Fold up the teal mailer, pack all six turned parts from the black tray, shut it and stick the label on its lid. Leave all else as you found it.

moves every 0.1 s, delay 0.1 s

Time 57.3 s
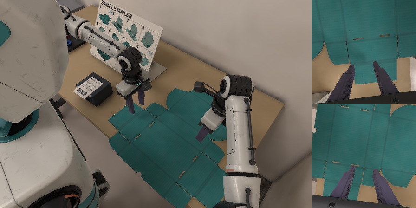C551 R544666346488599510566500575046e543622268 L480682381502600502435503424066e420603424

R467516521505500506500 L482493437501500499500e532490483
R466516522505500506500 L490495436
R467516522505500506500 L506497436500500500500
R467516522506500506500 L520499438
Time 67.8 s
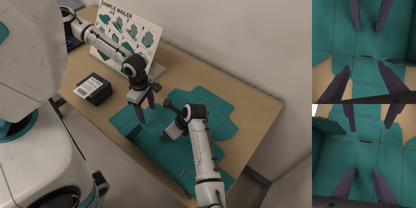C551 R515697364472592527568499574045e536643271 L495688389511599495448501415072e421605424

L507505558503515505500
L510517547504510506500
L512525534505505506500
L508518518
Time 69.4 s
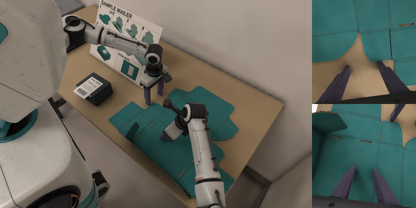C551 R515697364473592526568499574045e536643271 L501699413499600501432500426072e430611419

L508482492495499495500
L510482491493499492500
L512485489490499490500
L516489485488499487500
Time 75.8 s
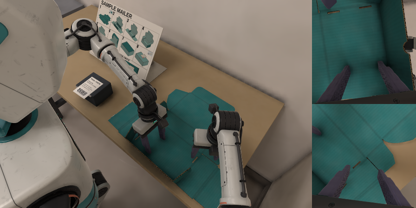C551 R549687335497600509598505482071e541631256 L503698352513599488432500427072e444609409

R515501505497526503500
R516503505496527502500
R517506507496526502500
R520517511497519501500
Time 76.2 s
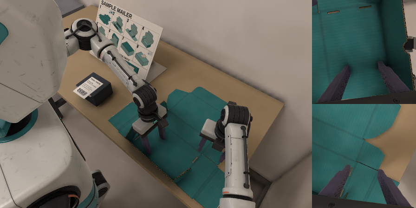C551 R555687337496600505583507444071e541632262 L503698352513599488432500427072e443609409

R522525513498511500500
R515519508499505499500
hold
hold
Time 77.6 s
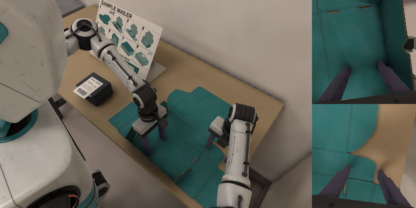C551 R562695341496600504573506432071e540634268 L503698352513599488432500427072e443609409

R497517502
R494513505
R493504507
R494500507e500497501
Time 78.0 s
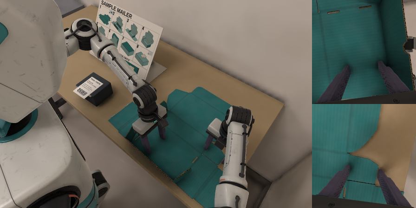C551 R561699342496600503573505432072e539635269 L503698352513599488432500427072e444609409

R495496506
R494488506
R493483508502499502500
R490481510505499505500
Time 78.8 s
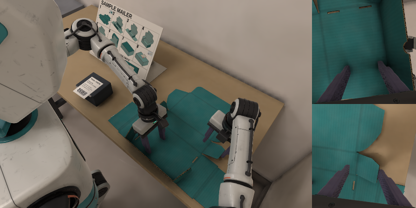C551 R558686345487598513572518433074e541632267 L503698352512599489432500426072e444608409

R506510496494500495507
hold
hold
hold
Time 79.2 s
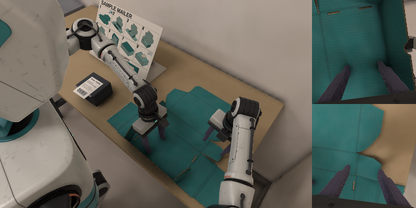C551 R559688345490599510572514432071e541632268 L503698352512599489432500426072e443608409

R506506493501499500500 L501503500
R510513488501498501500 L501504500
R508521491501499502500 L501506500
R502525499502500503500 L501507500
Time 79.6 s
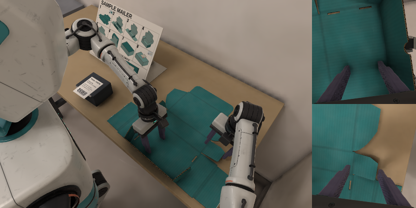C551 R561690342489599511573515433071e541633266 L503698352512599489432500426072e444608409

R495517505503500503500
R491503509503500503500
R491488510503500503500
R491479509503500503500
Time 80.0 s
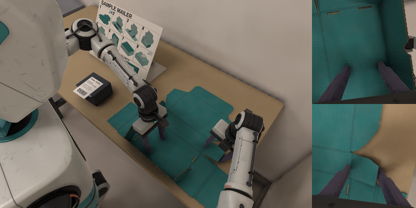C551 R559696343485598514572521434072e540636266 L503698352512599489432500426072e444609409

R487476513504499504500 L501507500
R483478516504499505500
R480481519506500507500
R477485522508500509500
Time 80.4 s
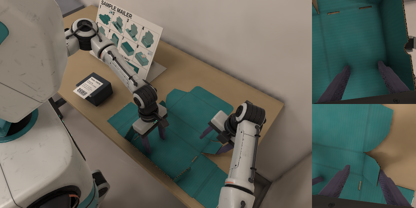C551 R553686349478596520571529436072e540634268 L503698352512599489432500426072e444609409

R475494524507500507500e498504507
R473504526504500505500e496506509
R474513524502500503500
R478519520502500502500
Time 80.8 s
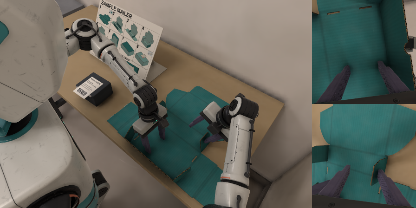C551 R542684360470591528568541439072e538637272 L503698352512599489432500426072e444609409

R486519514
R495514506500500500500
R508496494496500496500
R521481482491500491494
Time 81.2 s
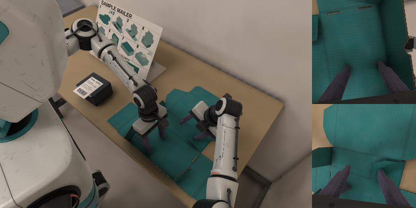C551 R537690364470591528568541439071e537639274 L503698352512599489432500426072e444609409

R533485475488500487500
R539501472487500486500
R535513480486500485500
R525516489487500485494
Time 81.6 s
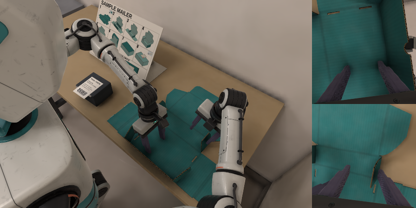C551 R551687353488599511573516433065e539632276 L503698352512599489432500426072e444609409

R512510497492500491494
R505504500497500497494
R502501500499500499494
R500501500500500500494
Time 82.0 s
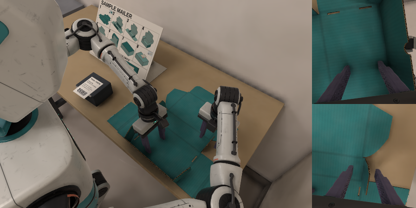C551 R556690352500600500574501433053e539631279 L503698352512599489432500426072e444609409

R500501501500500500494
R500501500500500500494
R500501500500500500494
R501501500500500501494
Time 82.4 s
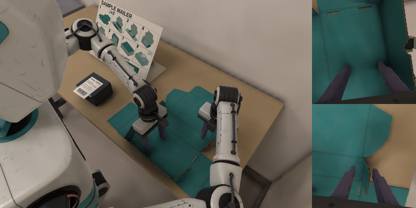C551 R555690352500600500574500433044e539631279 L503698352512599489432500426072e444609409

R501501501500500501494
R500501501500500500494
R500501500500500500494
R501501500500500500494
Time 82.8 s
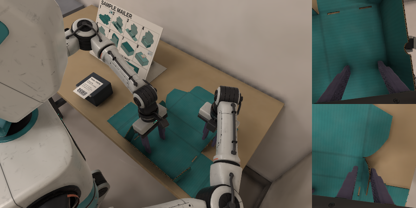C551 R555690352500600500574501433029e539631279 L503698352512599489432500426072e444609409

R501501500500500500494
R501501501500500500494
R501501500500500500494
R500501500500500500494
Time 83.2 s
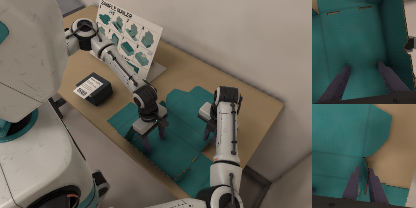C551 R555690352500600500574500433020e539631279 L503698352512599489432500426072e444609409

R500501500500500500494
R501501500500500500495
R501500500500500500496
R501500501500500501497
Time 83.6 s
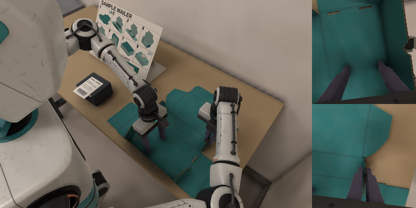C551 R555690352500600501574500433009e539631279 L503698352512599489432500426072e444609409

R501501501500500501497
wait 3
R501501500500500500504
hold
hold
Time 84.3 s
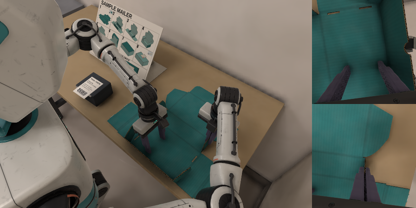C551 R555690352499600501574501433002e539631279 L503698352512599489432500426072e444609409

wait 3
R498497497
R494493493500500499500
R490490489501500499500e505496484
R486490487502499500500
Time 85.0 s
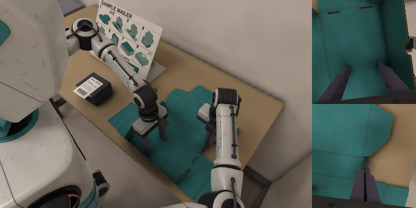C551 R555689350502600502573500432002e539631276 L503698351512599488432500427072e444608409

R483491486503498499504
R481494485503498498500
R480497485504498498500
R480500485505497498500
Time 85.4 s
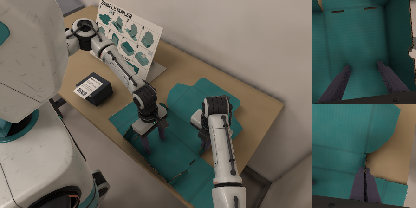C551 R549686342510599509572499431003e541632262 L503698351512599488432500427071e444608409

R479504485505497497500
R479507486505497497504
R480513487505497498500
R481519487504497499504
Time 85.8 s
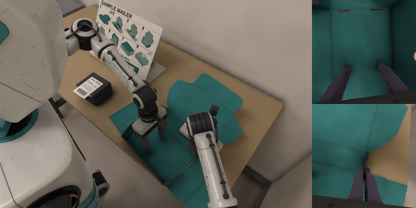C551 R544686337521596521572499431005e540634250 L503698351512599489432500427071e444609409

R483524489503497499500
R486527492502497500500
R490526495501498500500
R494523499501498500500
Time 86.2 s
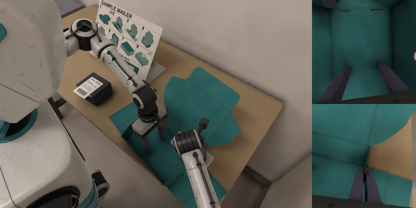C551 R540691333525593527573500432004e538637242 L503698351512599489432500427071e444609409

R496522500
R497522501
R497522501499498501500
R498520501500498501500
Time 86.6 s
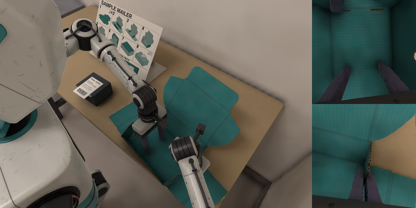C551 R540696333526593528573500432004e537639241 L503698351512599489432500427072e444609409

R498517501498498502500
R499513502496499503500
R499513502496499504500
R499512502496498504500
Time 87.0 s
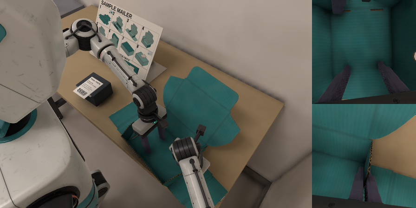C551 R540698333523594526573501432004e537639242 L503698351512599489432500427072e444609409

R498512502497498503500
hold
hold
R499507501500499501490 L502497502
R500503500500500501500 L501488501
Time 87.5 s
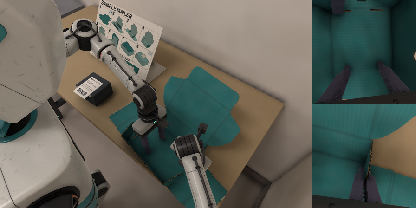C551 R539698333522595524573501432004e537639243 L503698351512599489432500427072e444609409

R500502500500500500500 L501488499
L500495499499499499500
R504502503 L501500499
R508502508 L501501499
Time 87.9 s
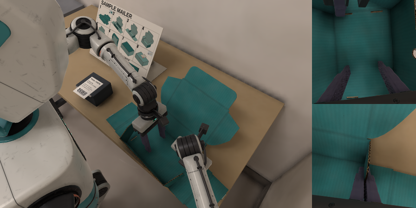C551 R539698333520595525573503431002e537639242 L503695352513598488433500426072e443607410

R510502510
R510502510 L500502500
R510502510e502498508 L500507500
R509502510501500499520 L500512500
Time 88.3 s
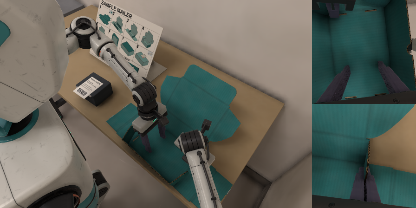C551 R543698337521595524573501432002e538639247 L503695351513598488433500426072e443608410

R505502506 L500514500
R502502503 L500513500
L500511500
hold
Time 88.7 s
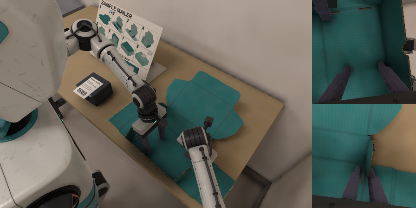C551 R545697340522594525573501432022e538638248 L503698351513598488433500426072e443609410

hold
R502499501499500501500
R504487502493500506500
R507473506487499511500
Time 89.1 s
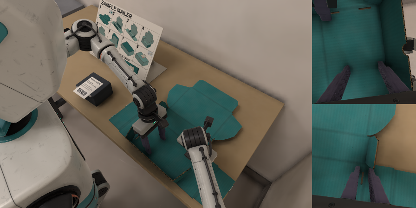C551 R545697339521595524573501432022e538638249 L503698351513598488433500426072e443609409

R514473516486498513500
R519481523488499512500
R514489517492500507500 L499511500
hold
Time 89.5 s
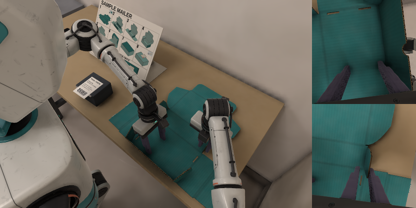C551 R551687345504600506574501433022e541632268 L503698351513598488433500426072e444609409

hold
hold
R509507507497501503496 L499513500
R516512513495501505500
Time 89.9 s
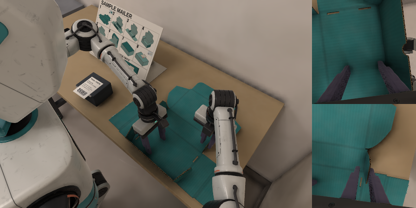C551 R552686347502600503574500433022e540631271 L503698351513598488433500426072e443609409

R512509511496501504494 L499514500
hold
hold
R501501500500500499494
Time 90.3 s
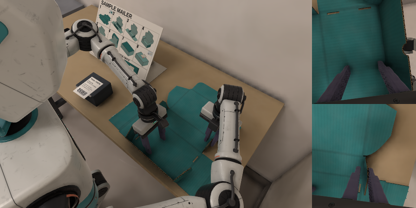C551 R556689350497600498573501432016e539630280 L503698351513598488433500426072e444609409

hold
R501502501500500500497
hold
R501501501500500501497
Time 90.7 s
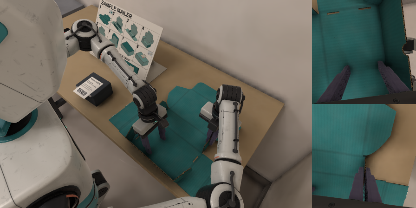C551 R556689350498600498573500432004e539630280 L503698351513598488433500426072e444609409

hold
R501501500
hold
R500500499
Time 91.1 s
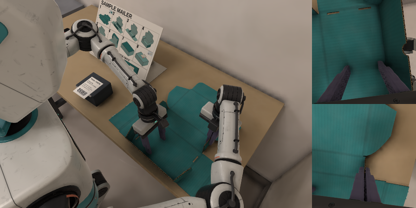C551 R556689350497600498573501432002e539630280 L503698351513598488433500426072e444609409

R497498496500500500504
R494495493
R490492489500500500500
R486491487501499500500
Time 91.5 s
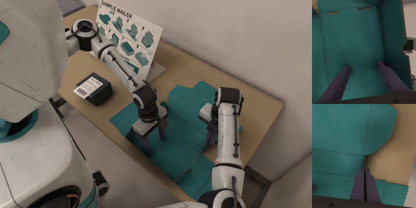C551 R554687348500600501572500431002e540631275 L503698351513598488432500426072e444609409

R485494486503499498500
R485497486504499497500
R484501485505498496500e502502471 L500514501500498500500
R484505485506498495504
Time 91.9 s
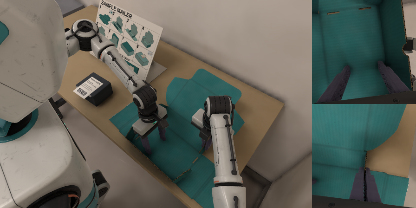C551 R550686343508599508572500431003e541632266 L503698351513598488432500427072e444609409

R484508485506499495500
R484512485505499496500
R485515486504498496500
R486519487504498497500
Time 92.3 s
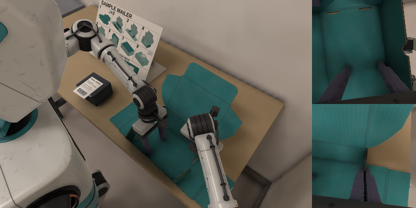C551 R544687337520595523573501431002e540634249 L503698351513598488432500427072e444609409

R487522488502499497500
R488524490501499499500
R492520494500499501500
hold
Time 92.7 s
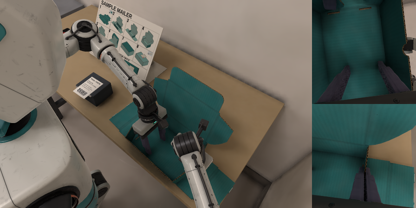C551 R541692334527592528573500431002e538637241 L503698351513598488432500427072e444610409

hold
hold
R498511498499500502500
R496514496499501502500
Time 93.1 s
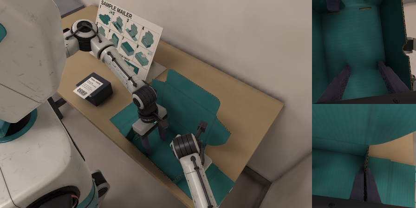C551 R540693333526592528573500431002e538637241 L503698351513598488432500427072e444610409

R497518496
R498519498499500502500 L499514502
R500519499
R501519500499500502500
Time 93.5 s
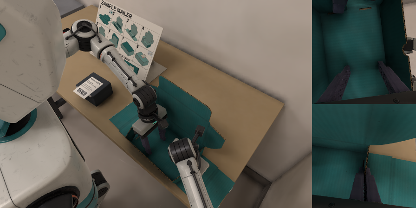C551 R539696332527592528572500431002e537638240 L503698351513598488432500427072e444610409

R501518500498500503500
R501513500497500504500
R501513500496500505500
R501513500496500505500
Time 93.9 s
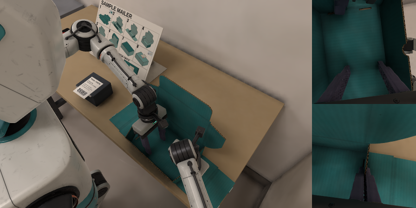C551 R539697332526593527572500431002e537639240 L503698351514598488432500427072e444610409

hold
hold
R501513499496500504490 L498488504500499501508e497488502
R500513498494500506500 L496462507500500501500e491474506
